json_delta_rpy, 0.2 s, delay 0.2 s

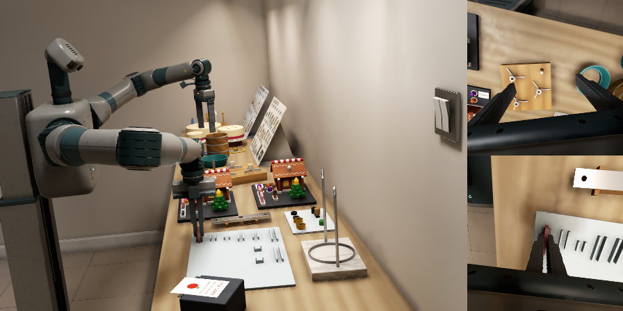R 453 -284 35, 0 0 -100, 99 -10 0, 7. L 553 450 226, 0 0 -100, -28 96 0, 128. Base. Camera 411 -1873 643, 10 97 -23, 99 -13 -8

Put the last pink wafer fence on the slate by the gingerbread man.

{"right": {"position": {"x": -0.2, "y": 0.1, "z": 10.8}, "grip": 0.04}}
